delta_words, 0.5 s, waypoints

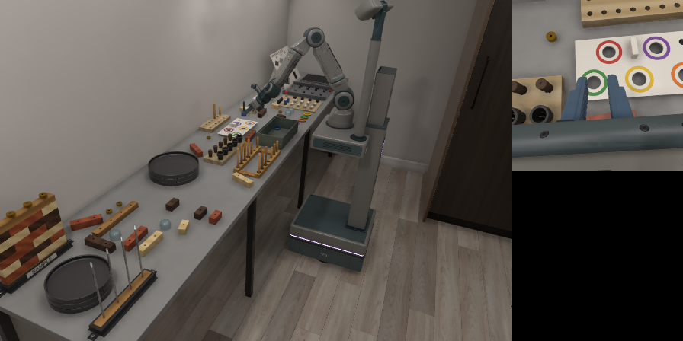R -34 817 2116, -65 71 28, 40 0 92, 22. Base. Camera 980, 2 50 87, 100 -3 0

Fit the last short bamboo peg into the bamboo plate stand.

R left 92 down 3 away 174 tipaway 0 B500500500
